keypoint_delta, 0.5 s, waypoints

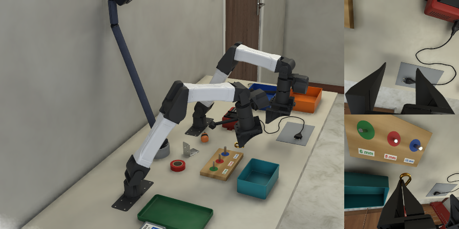R 227 877 1529, 22 96 18, -1 -18 98, 4. L 383 864 1736, -6 100 2, 44 1 90, 75. Camera 975, -2 43 90, 100 5 0

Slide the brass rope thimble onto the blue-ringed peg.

R467515538496494539487492528
